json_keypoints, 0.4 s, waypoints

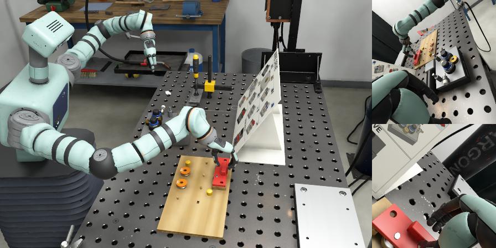R 732 -257 64, 0 0 -100, 98 -20 0, 25, tips 12 21 104, 18 58 105, 4 58 106. L 468 247 192, 0 0 -100, -36 93 0, 18, tips 12 -18 104, 13 -61 106, 5 -36 62. Camera 640 -1134 814, -2 83 -55, 100 -1 -5
{"right": {"points": [732.0, -257.5, 183.5, 709.9, -252.7, 63.6, 753.7, -261.9, 63.5], "thumb": [12.5, 20.7, 104.2], "index": [17.5, 57.7, 105.2], "middle": [3.6, 58.3, 105.6]}, "left": {"points": [468.0, 247.0, 312.4, 461.1, 264.2, 192.4, 474.6, 229.2, 192.4], "thumb": [12.3, -18.5, 104.3], "index": [13.2, -60.8, 105.8], "middle": [4.8, -36.4, 62.5]}}

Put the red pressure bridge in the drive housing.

{"right": {"points": [731.5, -257.9, 169.9, 709.8, -253.1, 49.9, 753.1, -262.2, 49.9], "thumb": [12.6, 21.1, 105.0], "middle": [3.6, 58.2, 105.5]}, "left": {"points": [468.1, 246.9, 312.4, 461.1, 264.0, 192.4, 474.6, 229.2, 192.5], "thumb": [12.1, -18.4, 104.3], "index": [13.1, -60.7, 105.8], "middle": [4.7, -36.5, 62.6]}}
